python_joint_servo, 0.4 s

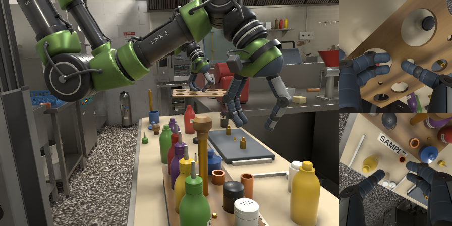R joints 13 15 102 -22 -84 -149, 575 -376 1107, 0 0 -100, -66 75 0, 39, tips 0 -29 145, 12 28 146, -12 28 146. L joints 8 18 93 34 -89 126, 609 232 1075, 0 0 -100, 61 -79 0, 17, tips 0 18 129, 12 -17 131, -12 -16 130. Torso joints 813. Base. Camera 367 -811 1238, 9 97 -23, 99 -11 -5
right.servo_j([0.228, 0.270, 1.789, -0.384, -1.468, -2.594])
right.gripper.move(0.039)
right.move_thumb(0.000, -0.029, 0.145)
right.move_index(0.012, 0.028, 0.146)
right.move_middle(-0.012, 0.028, 0.146)
left.servo_j([0.135, 0.320, 1.621, 0.591, -1.548, 2.194])
left.gripper.move(0.017)
left.move_thumb(0.000, 0.018, 0.129)
left.move_index(0.012, -0.017, 0.131)
left.move_middle(-0.012, -0.016, 0.130)
torso.move(0.813)
base.move(0.000, 0.000, 0.000)

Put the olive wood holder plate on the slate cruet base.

right.servo_j([0.208, 0.268, 1.799, -0.400, -1.480, -2.582])
left.servo_j([0.155, 0.322, 1.612, 0.605, -1.552, 2.177])
left.gripper.move(0.002)
left.move_thumb(0.000, 0.014, 0.128)
left.move_index(0.012, -0.014, 0.129)
left.move_middle(-0.012, -0.014, 0.129)
base.move(0.000, -0.023, -0.001)
